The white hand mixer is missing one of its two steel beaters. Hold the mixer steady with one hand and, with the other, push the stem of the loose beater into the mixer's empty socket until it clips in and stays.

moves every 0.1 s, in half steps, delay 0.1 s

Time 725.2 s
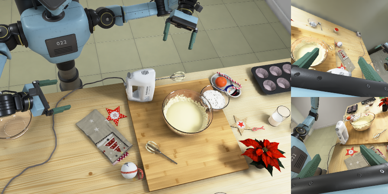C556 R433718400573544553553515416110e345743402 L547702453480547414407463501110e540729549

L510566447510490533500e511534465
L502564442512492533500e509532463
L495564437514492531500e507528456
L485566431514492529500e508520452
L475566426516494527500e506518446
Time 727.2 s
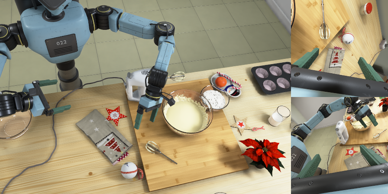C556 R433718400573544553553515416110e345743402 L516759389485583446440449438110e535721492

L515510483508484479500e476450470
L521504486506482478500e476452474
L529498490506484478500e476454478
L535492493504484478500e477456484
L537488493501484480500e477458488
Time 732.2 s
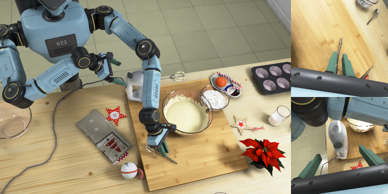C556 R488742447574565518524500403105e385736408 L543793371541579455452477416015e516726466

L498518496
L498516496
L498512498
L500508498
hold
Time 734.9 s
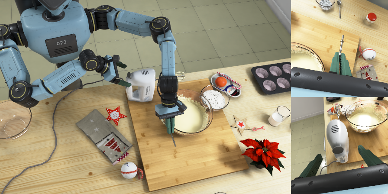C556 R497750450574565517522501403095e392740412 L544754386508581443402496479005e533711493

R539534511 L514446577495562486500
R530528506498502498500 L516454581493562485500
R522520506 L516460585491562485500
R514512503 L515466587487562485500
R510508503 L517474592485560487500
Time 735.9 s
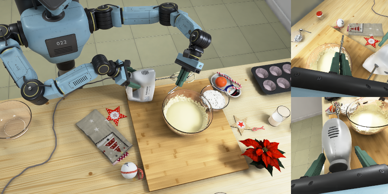C556 R507758453575564517522500402070e398743417 L552735434462569439442534574005e542722532

R500500498500500500490 L509510589473550488500
R500500498500500500490 L506510577477542490500
R500500498500500500490 L505510561481534491500
L503510542484524493500
L500508526490514497500
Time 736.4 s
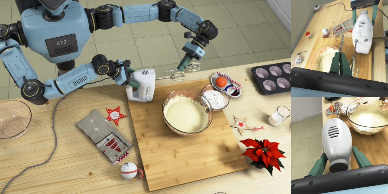C556 R507758452575564517522500402069e398743417 L554738455445561442478556580005e541727543

L499504512496508500500
L500502502
hold
R500500500
hold
hold
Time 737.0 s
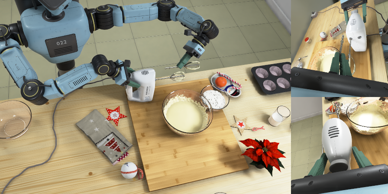C556 R507758452575564517522500402069e398743417 L554738457443559443482559579005e541727544

L499500508
L497502516
L494508526
L489514533
L489520535500498500500
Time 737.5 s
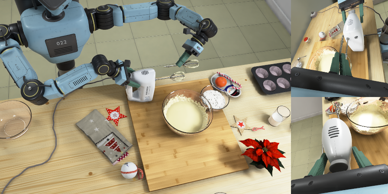C556 R507758452575564517522500402069e398743417 L553740462443559443482559579005e540729549

L489528533
L488536525
L489540517
L489544509
Re498500500 L488544501e493514516
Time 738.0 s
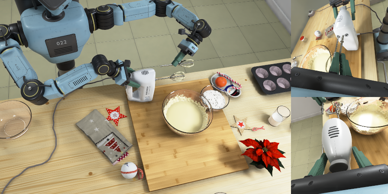C556 R507758452575564517522500402069e398743417 L550750468443559443482559579005e537731558

L484540493
L485532487
L489524485500498500500
L491512487
hold
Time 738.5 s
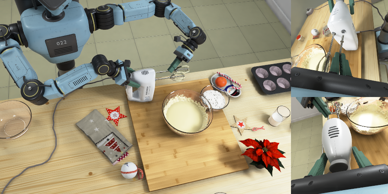C556 R507758452575564517522500402069e398743417 L546758465444559442481559579005e536733559

hold
L500500500
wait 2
L498500500
L494500500
L492500499
L490500497
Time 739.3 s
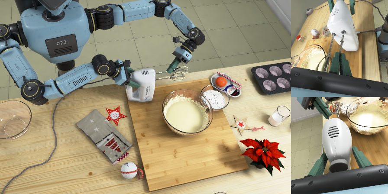C556 R507758452575564517522500402069e398743417 L545758465444559442481559579005e536733559

L488500497
L488500497
L492500497
L494500500
hold
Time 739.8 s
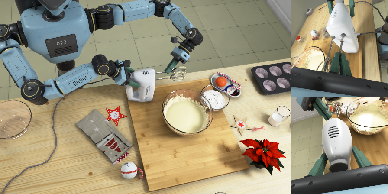C556 R507758452575564517522500402069e398743417 L543758464444559442481559579005e536733560

hold
L500500500
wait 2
L498500500
L494500498
L490500497
L486500497
L482500497
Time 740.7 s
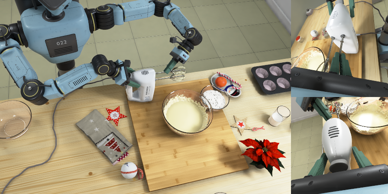C556 R506758452575564517522500402069e398743416 L542758464444559442481559579005e535733560

L480502495
L478502494
L478502494
L478502494
L475502492
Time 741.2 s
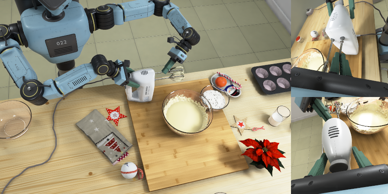C556 R506758452574565517522500402069e397743416 L539758464445560441480559578005e535733561

L473502492
R510500503500502498500 L471504492
R512500505 L469504492
L469504492
hold
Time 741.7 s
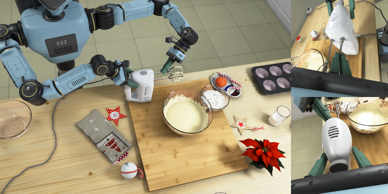C556 R505758452574565517523500403069e397743416 L537758463446560441480559578005e535733562

hold
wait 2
L473504492
L471504492500508504500
L471506490
L469506490500508506500
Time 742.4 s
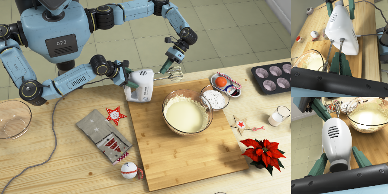C556 R504758452574565517523500403069e397743415 L537758463446560441480559578005e535733562

hold
L471504492
hold
hold
L480504495
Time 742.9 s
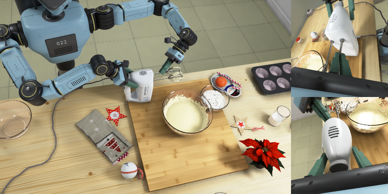C556 R504758451574566517522500403069e397743415 L536758463445559441480559578005e535733562

L488504497
L500502500502506502500
L510502503
L514502503500502500500
L514502503
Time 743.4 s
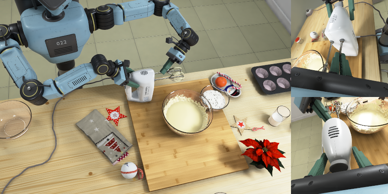C556 R506758452575565516521500402069e398743417 L538758463444559442481559579005e535733561

hold
L510502503
hold
hold
L504502502
L500502500500500498510
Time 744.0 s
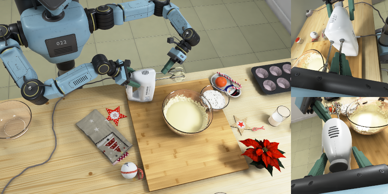C556 R507758453575564516521500402069e398743417 L539758463444559442481559579005e535733561

hold
L500500500500500500500
hold
R500500500500500500531 L500498502
L502494504
L503488508500500500506
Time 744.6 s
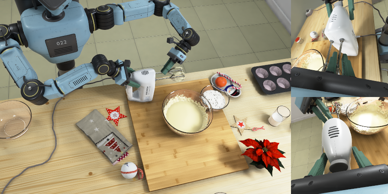C556 R507758452575564517521500402078e398743417 L539758464444559442481559579015e535733561

L507480517
R498498500 L510474523500500500531
R494494500 L512466525
R488488497 L516458527500500500540
R476474494 L520452528500500500528
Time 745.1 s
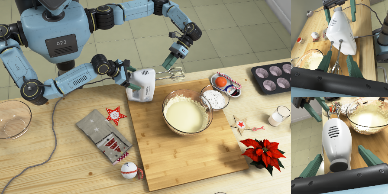C556 R506757452575564517521500402100e397742416 L541751469444559442481559578055e534733563

R463458491 L520450528500500500528
R451444488 L520450528
R445438488 L518452527
R445438488 L515464519
R449444488 L509478513
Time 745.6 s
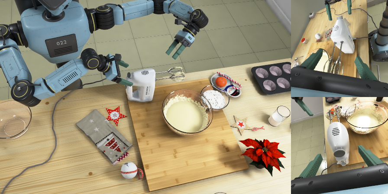C556 R494744450575564516521500402100e388736410 L546737477444559442481559578090e534732563

R461458491 L506488506
R474472494
R490486497
hold
hold
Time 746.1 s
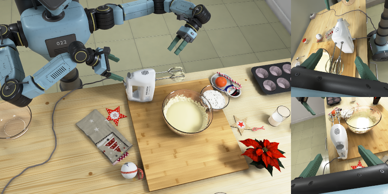C556 R486735448575564516521500402100e384732408 L547735478444559442481559578090e534732563

R500500500
hold
hold
hold
hold
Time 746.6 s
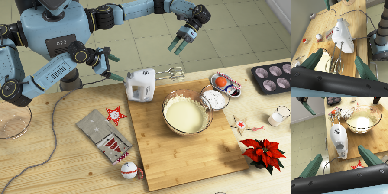C556 R486735448575564517521500402100e384732408 L547735478444559442481559578090e534732563

hold
hold
hold
hold
hold
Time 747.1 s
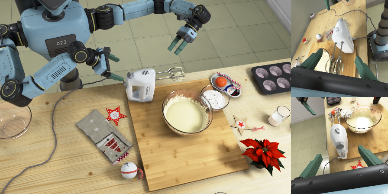C556 R486735448575564517521500402100e384732408 L547735478444559442481559578090e534732563

done
